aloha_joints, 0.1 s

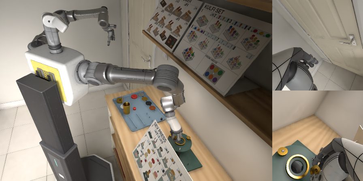R joints 36 104 -87 102 -112 66 -31, 243 -676 155, 0 1 -100, -60 -80 0, 18, tips 16 33 134, 26 67 136, 6 67 135, -11 46 60. L joints 97 47 -71 92 -112 93 -97, 661 82 488, 0 0 -100, -94 -35 0, 104, tips 9 10 133, 25 -112 135, 6 -113 135, -11 -113 131. Torso joints 925. Base. Camera -555 -843 1083, 70 39 -59, 49 -87 1
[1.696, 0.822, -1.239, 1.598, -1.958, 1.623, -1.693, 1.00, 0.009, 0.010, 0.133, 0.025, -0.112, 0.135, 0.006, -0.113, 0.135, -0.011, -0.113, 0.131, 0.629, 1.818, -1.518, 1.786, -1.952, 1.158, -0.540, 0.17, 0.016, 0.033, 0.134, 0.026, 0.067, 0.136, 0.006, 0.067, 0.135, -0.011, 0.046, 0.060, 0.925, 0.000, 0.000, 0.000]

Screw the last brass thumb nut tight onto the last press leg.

[1.696, 0.821, -1.239, 1.596, -1.959, 1.623, -1.694, 1.00, 0.009, 0.010, 0.133, 0.025, -0.112, 0.135, 0.006, -0.113, 0.135, -0.011, -0.113, 0.131, 0.573, 1.858, -1.546, 1.725, -1.971, 1.032, -0.625, 0.03, 0.015, 0.048, 0.130, 0.024, 0.059, 0.133, 0.006, 0.061, 0.132, -0.011, 0.046, 0.060, 0.925, 0.000, 0.000, 0.000]
